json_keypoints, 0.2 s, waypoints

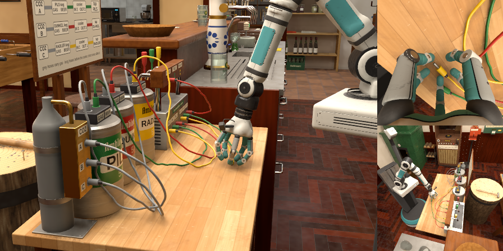R 432 235 28, 17 17 -97, 45 -89 -7, 49, tips 0 -32 147, 31 -10 147, 19 26 147, -19 26 147, -31 -10 147. Base. Camera -279 1492 547, 56 -79 -27, -82 -58 0
{"arm": {"points": [411.3, 214.4, 144.7, 416.3, 265.1, 30.8, 447.3, 204.0, 25.7], "thumb": [0.0, -32.2, 146.6], "index": [31.1, -10.4, 146.8], "middle": [18.9, 26.0, 146.6], "ring": [-19.2, 26.4, 146.8], "little": [-31.1, -10.4, 147.0]}, "base": [0.0, 0.0, 0.000]}

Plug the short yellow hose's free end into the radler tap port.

{"arm": {"points": [420.4, 210.3, 154.9, 415.5, 258.4, 39.9, 451.0, 200.4, 34.4], "thumb": [0.0, -32.3, 146.6], "index": [31.1, -10.5, 146.8], "middle": [19.0, 26.1, 146.5], "ring": [-19.2, 26.4, 146.7], "little": [-31.2, -10.4, 147.0]}, "base": [0.0, 0.1, 0.000]}
